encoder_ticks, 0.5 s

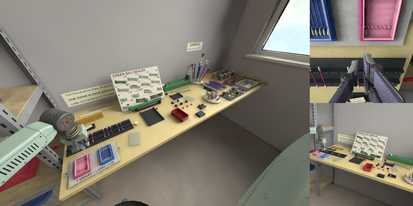R joints -77 97 84 119 90 81 136, 686 117 54, 23 0 -97, 0 100 0, 8. Torso joints 572. Base. Camera 231 -44 556, 69 -41 -59, -51 -86 0
1176,3154,3007,3408,3075,2975,3597,8,572,0,0,2048

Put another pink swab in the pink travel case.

1282,3150,3034,3268,3089,2963,3631,9,572,0,0,2048
